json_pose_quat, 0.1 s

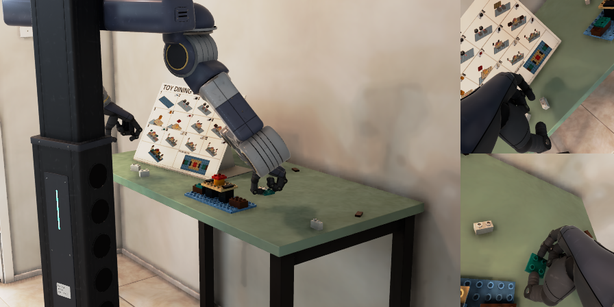R 394 -242 799, 11 14 -98, 80 -60 1, 16, tips 17 25 107, 18 67 108, 6 44 67, -10 41 60, -22 40 54. L 381 290 888, 0 0 -100, -82 58 0, 25, tips 16 -19 106, 16 -74 108, 7 -44 74, -10 -40 66, -21 -39 59. Base. Camera -1294 -1235 1413, 81 54 -24, 55 -83 -1
{"right": {"position": [0.394, -0.242, 0.799], "rotation": [0.036, -0.890, -0.447, -0.081], "gripper": 0.016, "thumb": [0.017, 0.025, 0.107], "index": [0.018, 0.067, 0.108], "middle": [0.006, 0.044, 0.067], "ring": [-0.010, 0.041, 0.060], "little": [-0.022, 0.040, 0.054]}, "left": {"position": [0.381, 0.290, 0.888], "rotation": [0.002, 0.460, -0.888, 0.001], "gripper": 0.025, "thumb": [0.016, -0.019, 0.106], "index": [0.016, -0.074, 0.108], "middle": [0.007, -0.044, 0.074], "ring": [-0.010, -0.040, 0.066], "little": [-0.021, -0.039, 0.059]}, "base": [0.000, 0.000, 0.000]}

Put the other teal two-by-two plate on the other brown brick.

{"right": {"position": [0.371, -0.206, 0.802], "rotation": [0.047, -0.850, -0.519, -0.077], "gripper": 0.013, "thumb": [0.017, 0.026, 0.106], "index": [0.018, 0.064, 0.107], "middle": [0.006, 0.044, 0.068], "ring": [-0.011, 0.041, 0.060], "little": [-0.021, 0.040, 0.055]}, "left": {"thumb": [0.016, -0.019, 0.107]}}
